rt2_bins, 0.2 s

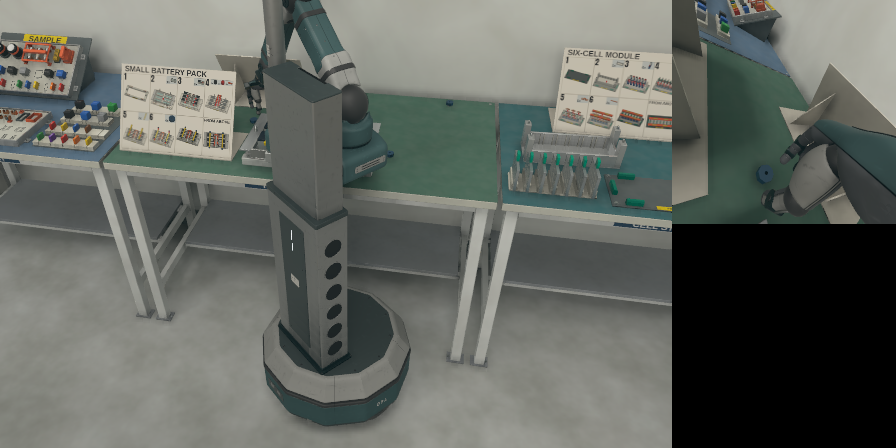R 68 579 912, -5 1 -100, 12 99 0, 26, tips 15 19 124, 15 75 126, 6 44 74. Base. Camera -867 -1197 1947, 46 63 -63, 80 -60 -1

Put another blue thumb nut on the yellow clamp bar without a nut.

0 128 136 114 128 128 128 185 128 128 128 128 128 128 128 128 128 128 128 128
